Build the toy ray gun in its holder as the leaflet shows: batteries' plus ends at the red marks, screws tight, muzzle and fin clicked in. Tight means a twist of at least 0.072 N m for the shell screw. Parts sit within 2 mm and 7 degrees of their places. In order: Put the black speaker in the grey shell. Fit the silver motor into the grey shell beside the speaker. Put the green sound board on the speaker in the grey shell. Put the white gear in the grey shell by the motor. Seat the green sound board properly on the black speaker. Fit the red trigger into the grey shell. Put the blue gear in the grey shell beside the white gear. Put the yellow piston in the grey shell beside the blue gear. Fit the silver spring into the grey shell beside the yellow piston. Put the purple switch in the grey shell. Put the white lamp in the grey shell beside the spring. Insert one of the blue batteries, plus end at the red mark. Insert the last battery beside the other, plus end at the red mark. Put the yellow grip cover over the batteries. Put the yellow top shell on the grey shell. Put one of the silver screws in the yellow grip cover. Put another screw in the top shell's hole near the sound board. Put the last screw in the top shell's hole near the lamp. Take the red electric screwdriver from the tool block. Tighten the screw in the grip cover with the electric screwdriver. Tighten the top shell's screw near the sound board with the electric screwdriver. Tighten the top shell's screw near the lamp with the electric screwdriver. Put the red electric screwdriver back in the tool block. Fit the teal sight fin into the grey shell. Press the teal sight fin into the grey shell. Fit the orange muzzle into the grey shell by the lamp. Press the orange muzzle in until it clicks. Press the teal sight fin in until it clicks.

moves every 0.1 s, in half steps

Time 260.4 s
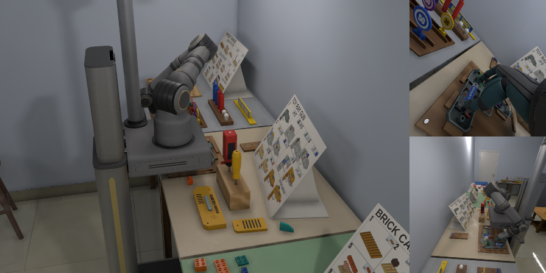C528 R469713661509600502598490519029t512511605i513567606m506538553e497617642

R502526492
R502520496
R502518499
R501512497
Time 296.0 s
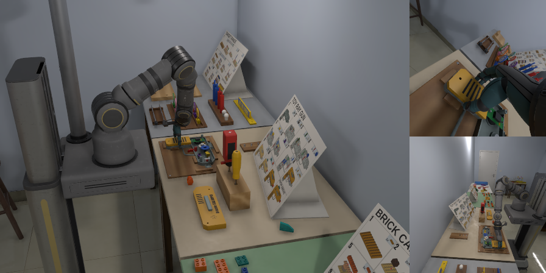C528 R470719657499600499480501598051t512507604i521571605m505571605e477611583

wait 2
R501500497t501511499i499495500m500494499
Rt500504500i500498500m500498500
Rt500499500i500501500m500501500
Rt500499500i500501500m500501500
Rt500498500i500502500m500502500
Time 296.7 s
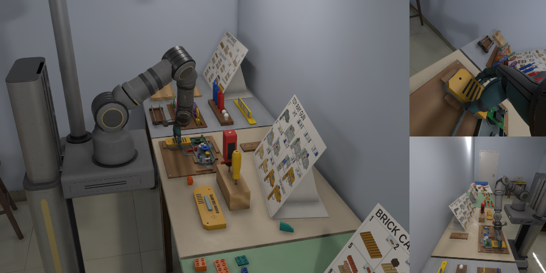C528 R470719657499600499480501598054t512505604i520572605m505572606e477611583

Rt500498500i500502500m500502500
R500500500t500496500i500504500m500504500
Rt500497500
hold
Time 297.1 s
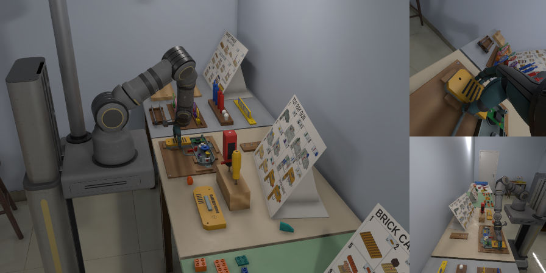C528 R470719657499600499480501598061t512502604i520576605m505576606e477611583

hold
R501496497t500501500
R501482497
R502466499
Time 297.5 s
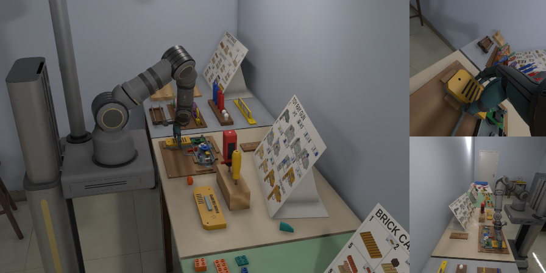C528 R470718657498600499480501598061t512502604i520576605m505576606e477611583

R507456500e469456504
R511456502
R511468502
hold
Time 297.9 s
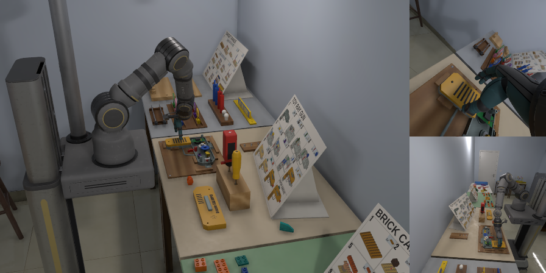C528 R471712657499600499480501598061t512503604i520576605m505576606e472604583

R503492501
R502496499
hold
hold
R506496469t500494500i500505500m500505500
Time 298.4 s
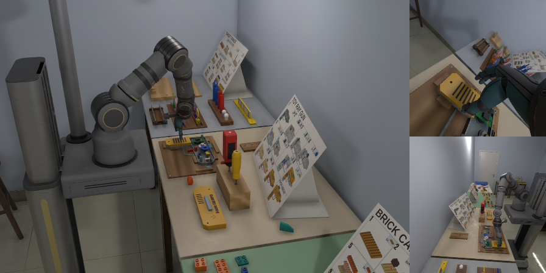C528 R471711658498600499480501598061t512503604i520576605m505576606e472603583

R513494441t500489500i500511500m500511500
R519492407t500489499m500511500
R523490388i499506499
R525490377
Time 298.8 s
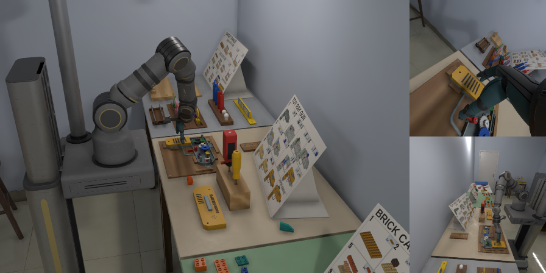C528 R474710645499600499481501598080t512492604i520587605m505587606e474601572

R526488371
R526490371
R526488371e473470417
R526490371e465470427
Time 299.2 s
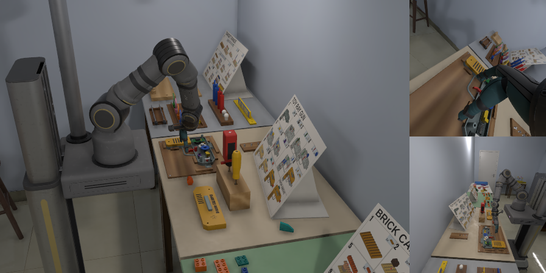C528 R478708624499600499480500598080t512491604i519586605m505588606e473597556

R526490371e460470438
R526490371
R526488371
R526488371
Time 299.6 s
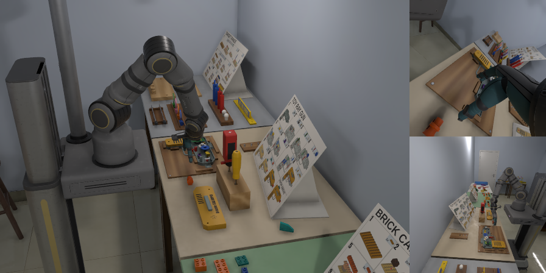C528 R483706603499600499481500598080t512491604i519586605m505588606e466593545

R526488371
R526490371
R527490376
R524492389
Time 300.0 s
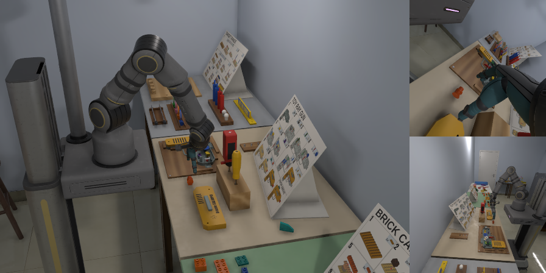C528 R487704581499600500480500598080t512491604i519586605m505588606e460590538

R521492409
R513494441
hold
hold
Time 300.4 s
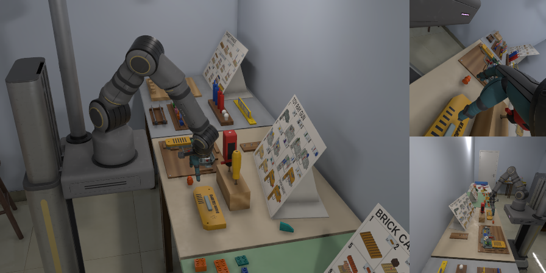C528 R489703569499600499480500598080t512491604i519586605m505588606e458590535

hold
R502500499
hold
B500504500
B500517500
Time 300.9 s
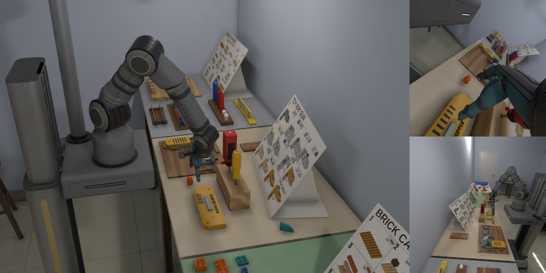C528 R489703569499600499480501598080t512491604i519586605m505588606e457590536

B500532500
B500540500
B501538500
B501526500
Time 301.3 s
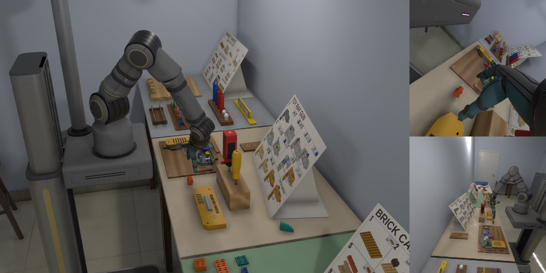C528 R486703585499600499480501598080t512491604i519586605m505588606e455590551

B500511500
hold
hold
hold
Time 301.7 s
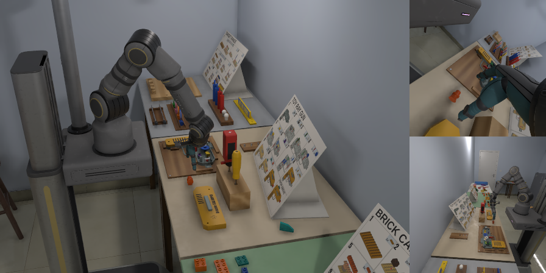C528 R486703587499600499480501598080t512491604i519586605m505588606e454590554

hold
hold
R507504481500520500500
R513510462500540500500
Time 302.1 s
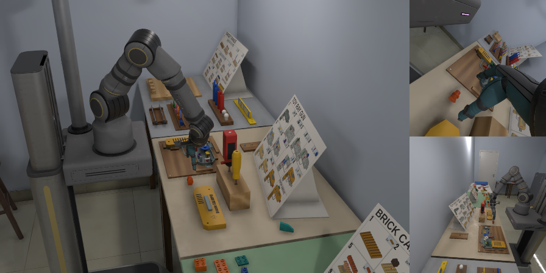C528 R486703587499600499483501598080t512491604i519586605m505588606e454590553

R519514446500558500500
R521516438500566500500
R523516434499570498500
R523518434499570498500
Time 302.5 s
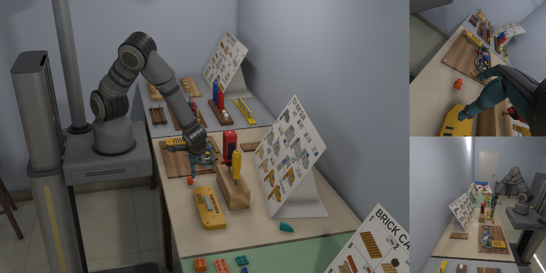C528 R489706577498600500518501598080t512491604i519586605m505588606e450591548

R523518434499570498500
R523518434499570498500
R523516434499570498500
R523516434499570498500
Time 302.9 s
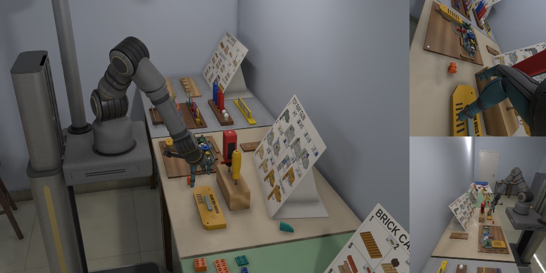C528 R493709566499600500556501583080t512491604i519586605m505588606e445593541

R522516437499570498500
R523518434500570500500
R520522436500570500500
R521520438500570500500e355638371
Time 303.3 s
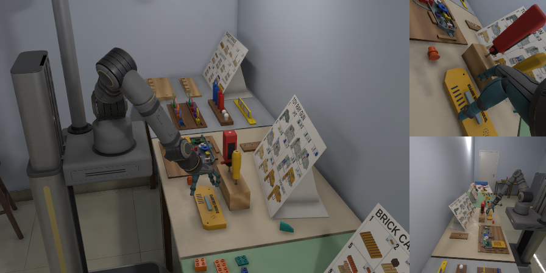C528 R497713555499600500584501554080t512491604i519586605m505588606e436599529

R521512438499566498500e346660387
R524502438499560496500e377644429
R519500456498542497500e425596464
Re463550484
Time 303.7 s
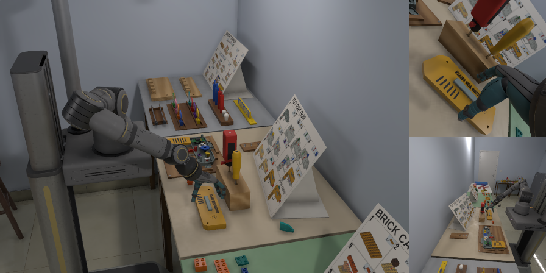C528 R499714547499600501597501525080t512491604i519586605m505588606e416622514

R504500492499508498500
hold
R503500501
hold
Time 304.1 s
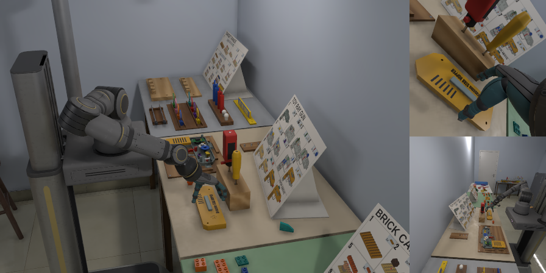C528 R500714545500600500598500519080t512491604i519586605m505588606e414624514

R502512506
R498534516499502498500
R499548520
R500550517
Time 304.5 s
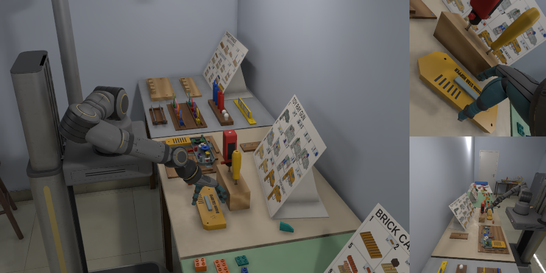C528 R500718546500600500598500519080t512491604i519586605m505588606e413631512

R500538510
hold
R499510503
hold
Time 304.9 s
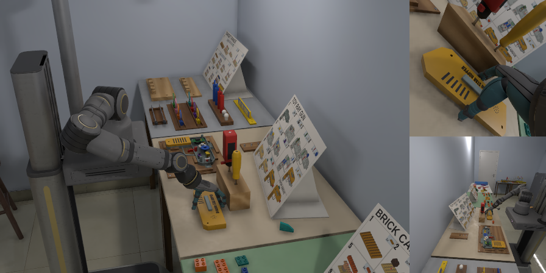C528 R500724548501600500598499518080t512491604i519586605m505588606e413636512

Rt500508501i501497500m500496500
Ri501497500
Rt500507501i500501500m500496500
Rt501500500i500505498m500496499
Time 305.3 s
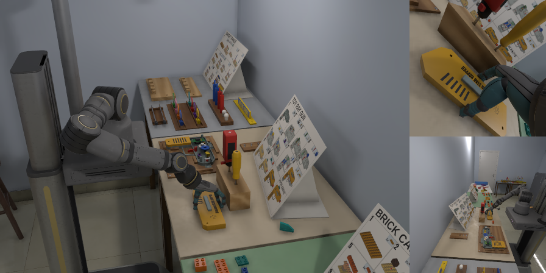C528 R500724548501600500598499518074t512496604i520582606m505585606e413636512

R503500501t500499500m500496499
Rt500499500m500495500
Rm500494500
Rm500494500
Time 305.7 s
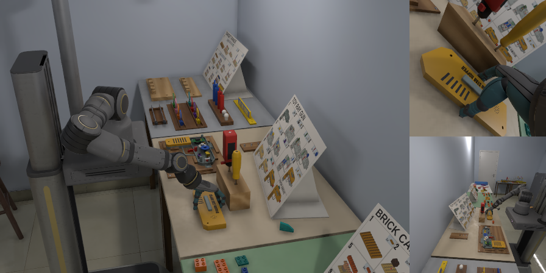C528 R500724548501600500598499518074t513495604i520584606m505579605e414636512

Rt500501500m501500500
Rt500507501i500501500m500499500
Rt500512501i500499500m500497500
Rt500514502i500497501m500494500
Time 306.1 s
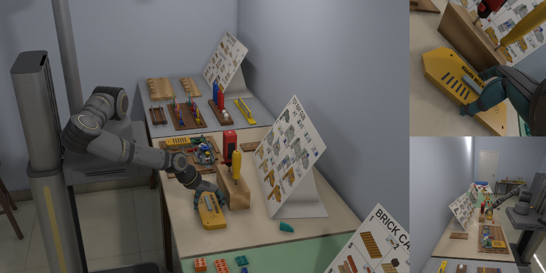C528 R500724548501600500598499518070t513499605i520583606m505580605e414636512

R500492500m500492500
R500478500t500511501i500496501m500490500e494482502
R500464500e493470504
R501458502e493460504
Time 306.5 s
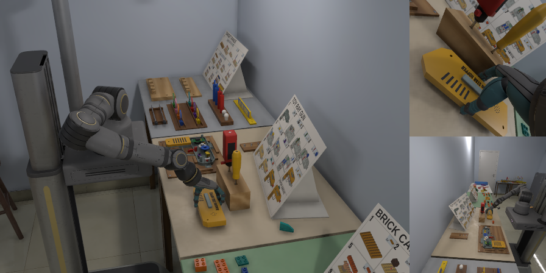C528 R500720548501600500598499518068t513499605i520582607m505579605e413634512

R501462502i500498500e497468507
Re498478504
hold
hold
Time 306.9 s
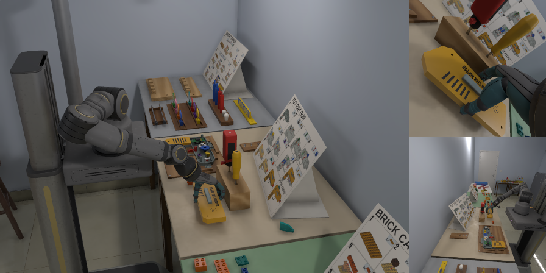C528 R500716548501600500598499518068t513499605i520581606m505579605e413630513

hold
hold
hold
R503500501
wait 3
R499468506
R495440511500498500500e491438516
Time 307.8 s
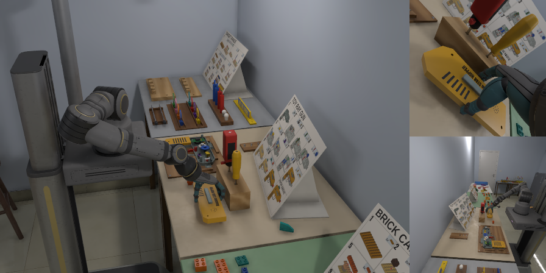C528 R500715548501600500598499518068t513499605i520581606m505579605e413629513

R486430522500484500500e499404530
R476442533501470502500e521372549
R474464540501460502500e556350573
R475480538501456502500e604332611
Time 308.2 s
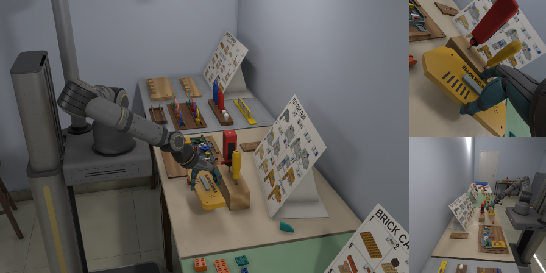C528 R496705553500600500595500531068t513499605i520581606m505579605e415610520

R479486533499456498500e616352629
R477486537499450498500e596394617
R469488547499444498500e565438586
R459494557501436502500t498511500e544466557
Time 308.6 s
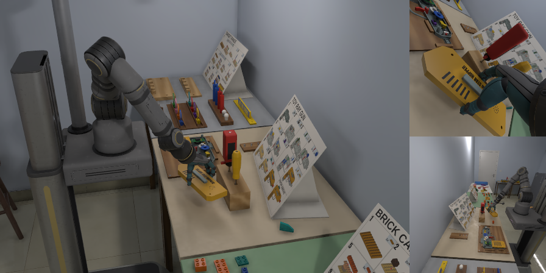C528 R493704558501600499585499553068t513499605i520581606m505579605e431590538

R453498563501432502500e534480540
R454500565501430502500e531488532
R457500565501430502500
R464500565499430503500
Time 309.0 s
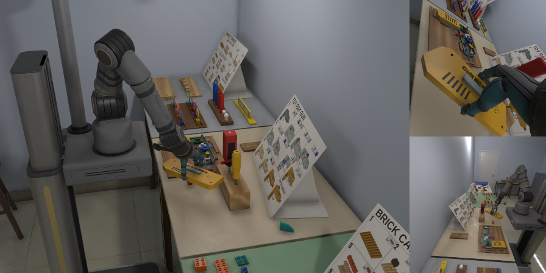C528 R485703570501600500554499584068t512499604i520581606m505579605e437587544

R473500567499430503500
R482500570500430500500t501511501
R492500570500430500500
R500500572500430500500
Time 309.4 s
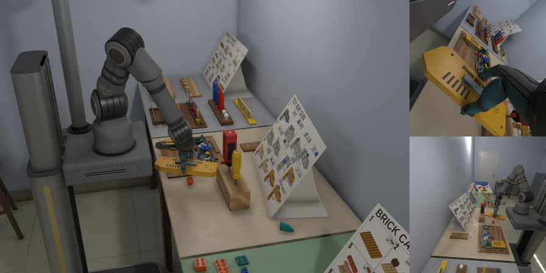C528 R481703582501600500516500599068t512499604i520581606m505579605e444588547

R509498574500432500500
R514500575501432502500
R517500575500432500500
R518500577500430500500
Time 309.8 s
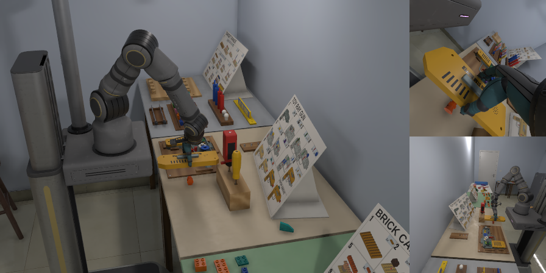C528 R483704594500600500476500597068t513499605i520581606m505579605e454591552

R518498577500430500500
R521498578500432500500
R520498576500432500500
R520500576500432500500
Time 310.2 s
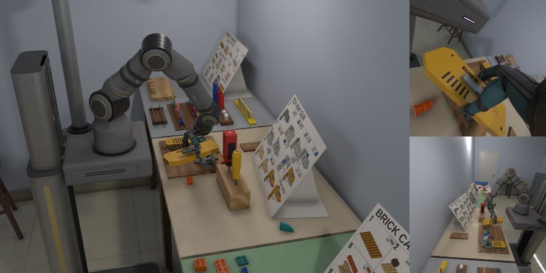C528 R486703607500600500440500580068t513499605i520581606m505579605e464596560

R518500577500432500500
R518500577499432498500
R518498577499432498500
R520498576499430498500
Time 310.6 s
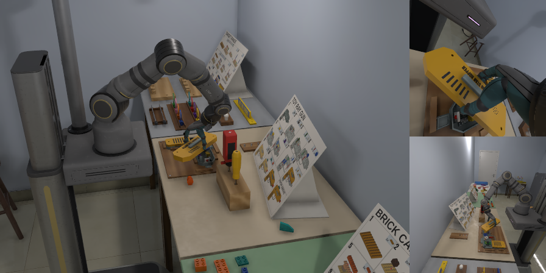C528 R489704620500600500413500550068t513499605i520581606m505579605e473602570

R520498576500430500500
R519500574500430500500
R517500575500432500500
R515508569500434500500
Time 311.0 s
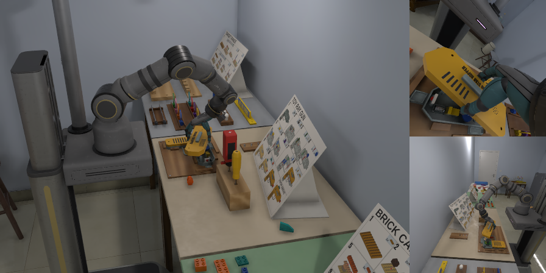C528 R492704633500600500401500511068t513499605i520581606m505579605e478611584

R515516562500436500500
R511536545502452499500
R508552533
R504548517501490497500
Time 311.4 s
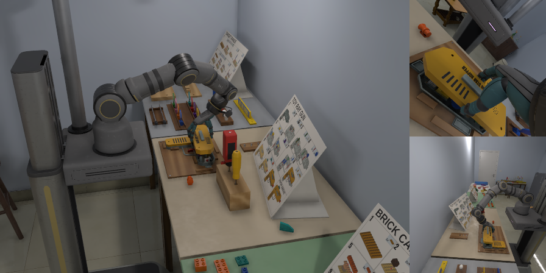C528 R494707641499600500401500483068t513499605i520581606m505579605e480622595

hold
R501510502
hold
hold
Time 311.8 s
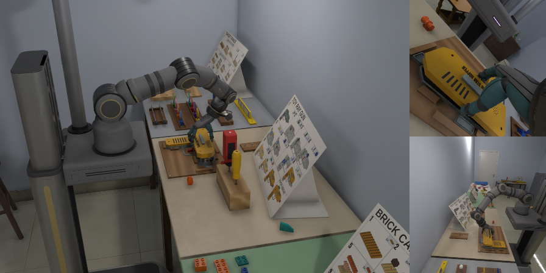C528 R495712643501600500402500480068t513499605i520581606m505579605e481624597

hold
hold
hold
R499498498
R498498497
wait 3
